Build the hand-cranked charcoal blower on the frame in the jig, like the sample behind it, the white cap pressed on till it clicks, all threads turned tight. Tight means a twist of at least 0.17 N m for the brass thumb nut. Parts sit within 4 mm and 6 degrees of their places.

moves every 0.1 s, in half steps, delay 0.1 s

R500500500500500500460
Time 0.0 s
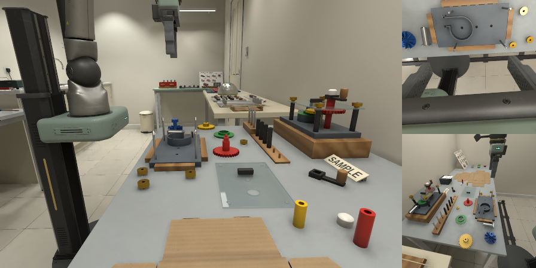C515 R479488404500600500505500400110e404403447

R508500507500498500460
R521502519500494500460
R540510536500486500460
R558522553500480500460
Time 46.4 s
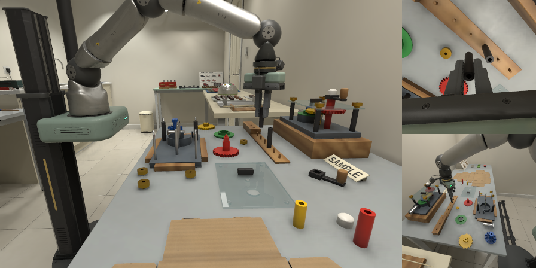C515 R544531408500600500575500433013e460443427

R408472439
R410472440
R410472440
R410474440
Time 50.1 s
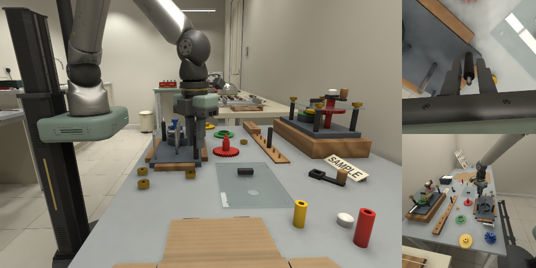C515 R495545376500600500575500433024e435428411

hold
R500492500
R500480500
R500460500
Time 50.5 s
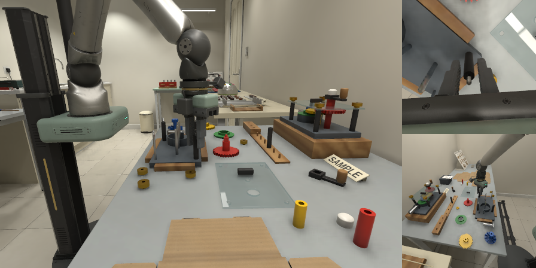C515 R495544376500600500575500433024e435428411

R500440500
R500428500
R500428500
R500440500
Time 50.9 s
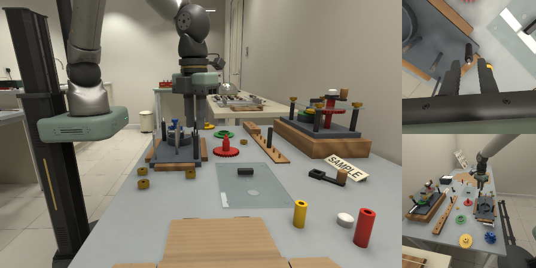C515 R495530376500600500575500433024e430423415

R500458500
R500476500
R500490500
hold
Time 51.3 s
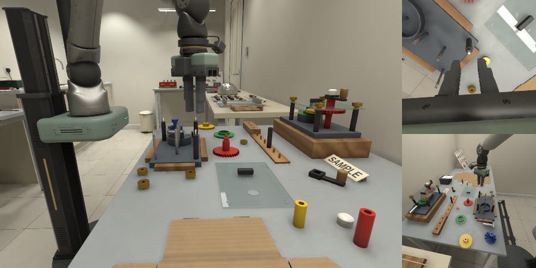C515 R495522376500600500575500433024e427420417

hold
hold
B500495500
B500487500
B499478500
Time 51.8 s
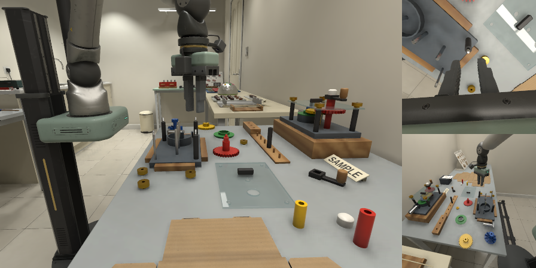C515 R495522375500600500575500433024e427420417

B499469500
B499461500
B499454501
B499448501
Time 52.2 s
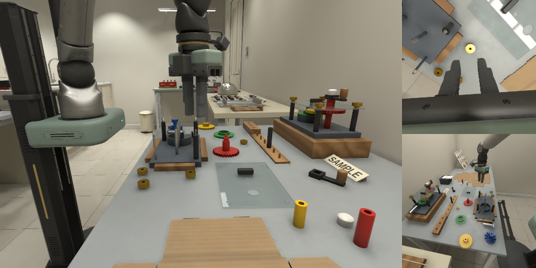C515 R496522360500600500575500433024e428420404

B498443500
B498438500
B498435501
B498433501
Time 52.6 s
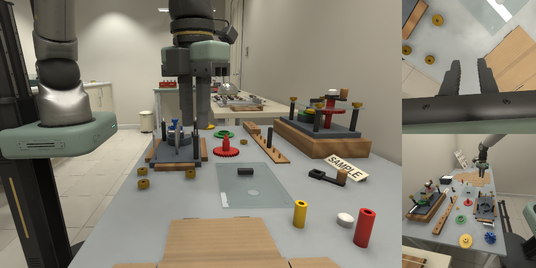C515 R497522334500600500575500434024e428420379

R500500500 B498432500
B498432500
B498435501
B498438501
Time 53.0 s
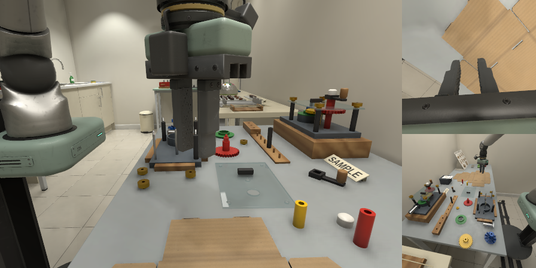C515 R497522304500600500575500434024e429420349

B498442500
B498446500
B499452500
B499459501
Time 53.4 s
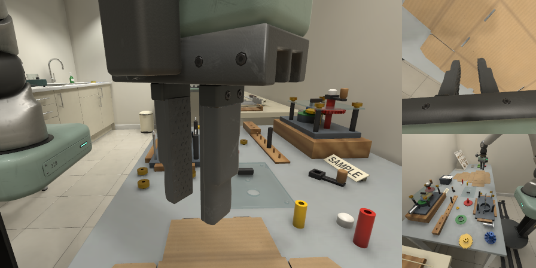C515 R498522279500600500575500434024e430420322

B498467501
B499476500
B500485500
B500493500
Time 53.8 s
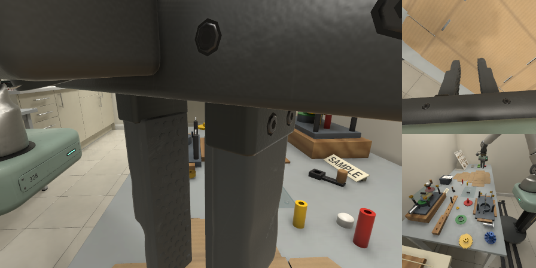C515 R499522265500600500575500434024e430420307

hold
hold
hold
hold
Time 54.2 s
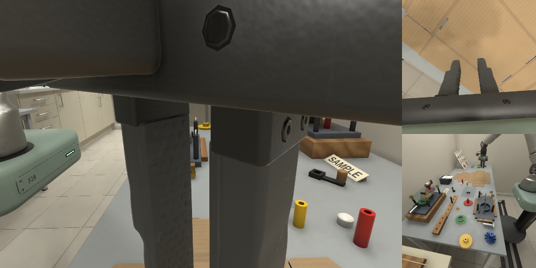C515 R499522265500600500575500434024e430420305

R506494515500500500504
R513488535
R523490561
R530498581
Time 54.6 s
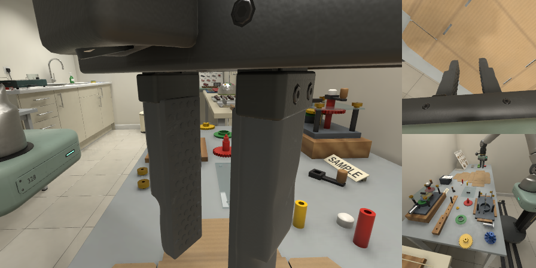C515 R501520270500600500575500434028e431419307

R537504594
R538508599
R538510599
R537508598
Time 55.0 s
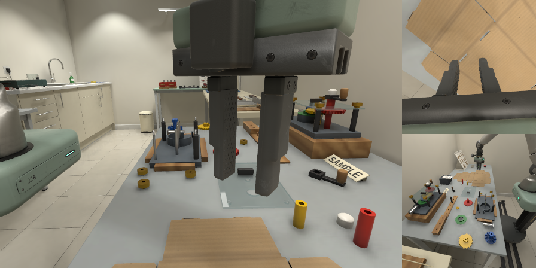C515 R509522291500600500575500434028e434417315

R537510598
R538510599
R538508599
R537508598
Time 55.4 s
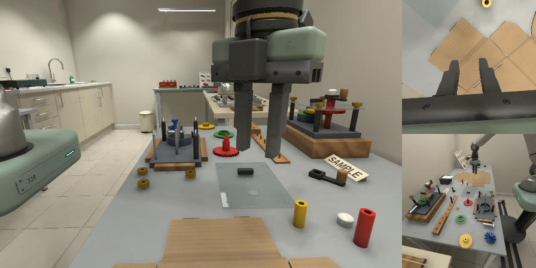C515 R517524313500600500575500434028e439418322

R538510599
R540510600
R537508601
R536508600
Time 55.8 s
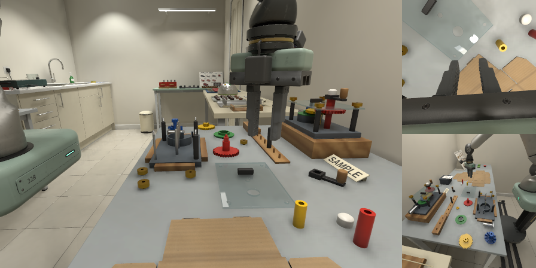C515 R526526335500600500575500434028e447421330

R538510599
R539510598
R538510599500502500500
R538508599
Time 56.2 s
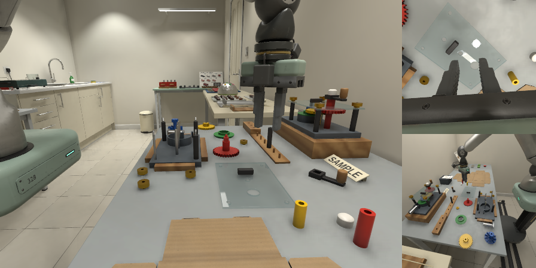C515 R534528357500600500575500434028e455426339

R538508599
R537508598
R538510599
R538512599
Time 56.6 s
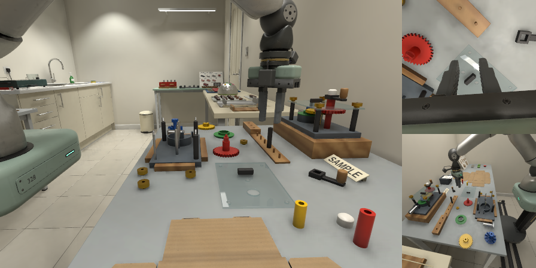C515 R543529380500600500574500433028e463435350

R535514593
R531516584
R522518558
R513518535
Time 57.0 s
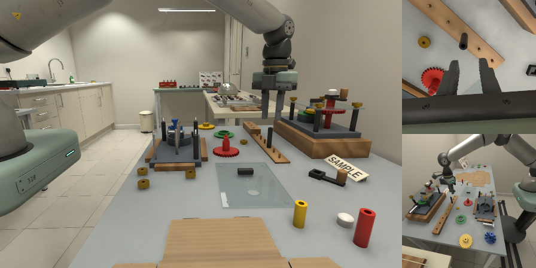C515 R550533399500600499574500433028e470448363

R507512516
hold
hold
hold
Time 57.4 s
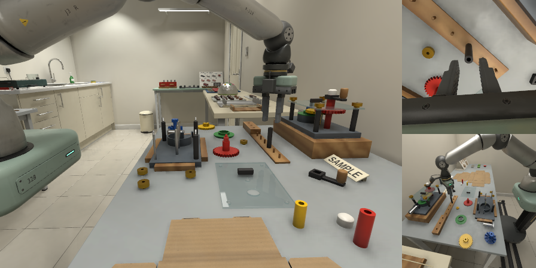C515 R551535403500600500574500433028e472452366

R500514500
R500530500
R500542500
R500542500
